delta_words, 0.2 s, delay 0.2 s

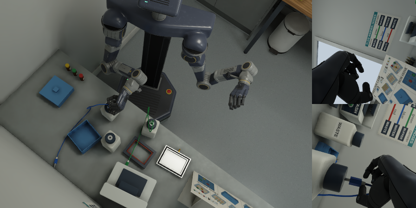R -125 1437 492, -92 35 -16, 16 -4 -99, 9, tips 17 29 107, 18 62 109, 6 45 63, -10 43 56, -22 42 51. L 530 1320 457, 0 52 -85, 67 63 39, 14, tips 17 -26 107, 18 -67 108, 6 -43 74, -10 -40 66, -21 -39 60. Base. Camera 1652, 9 94 34, 100 -10 0

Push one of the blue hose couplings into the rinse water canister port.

R left 2 down 1 away 8 tipnear 1t502500499i500501500m500500500r500500500l500500500 L right 0 open 1t500500500i499499500m500500500r500500500l500500500 B500500500
